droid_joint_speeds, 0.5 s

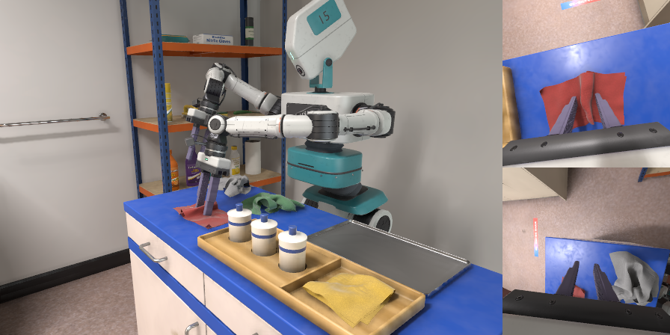R joints 135 43 -124 113 -80 70 -24, 491 -209 126, 34 -2 -94, -94 6 -34, 35. L joints 93 9 -94 70 -99 80 59, 590 12 17, 27 -1 -96, -6 -100 0, 44. Torso joints 219. Base. Camera 1114 934 404, -59 -77 -24, -79 61 -1

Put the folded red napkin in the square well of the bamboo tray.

[0.00, 0.00, 0.00, 0.00, 0.00, 0.00, 0.00, 0.73, 0.00, 0.00, 0.00, 0.00, 0.00, 0.00, 0.00, 0.97, 0.000, 0.000, 0.000, 0.000]
